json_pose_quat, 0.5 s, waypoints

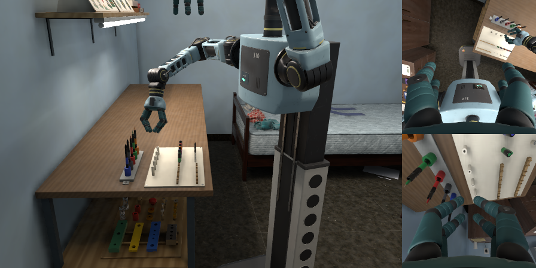R 414 -280 165, 21 34 -92, -86 51 -1, 15, tips 18 -16 131, 19 16 131, -19 15 131, -19 -15 131. L 347 17 620, 0 0 -100, 0 -100 0, 112, tips 19 66 131, 19 -66 131, -19 -66 131, -19 66 131. Base. Camera 635 983 614, -30 -89 -35, -95 32 0
{"right": {"position": [0.414, -0.280, 0.165], "rotation": [0.179, -0.484, 0.851, 0.096], "gripper": 0.015, "thumb": [0.018, -0.016, 0.131], "index": [0.019, 0.016, 0.131], "middle": [-0.019, 0.015, 0.131], "ring": [-0.019, -0.015, 0.131]}, "left": {"position": [0.347, 0.017, 0.620], "rotation": [0.001, -1.000, 0.000, 0.001], "gripper": 0.112, "thumb": [0.019, 0.066, 0.131], "index": [0.019, -0.066, 0.131], "middle": [-0.019, -0.066, 0.131], "ring": [-0.019, 0.066, 0.131]}, "base": [0.000, 0.000, 0.000]}

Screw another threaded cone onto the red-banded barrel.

{"right": {"position": [0.247, -0.309, 0.126], "rotation": [0.088, -0.886, 0.413, 0.189], "gripper": 0.016, "index": [0.019, 0.015, 0.131]}, "left": {"position": [0.348, 0.017, 0.620]}}
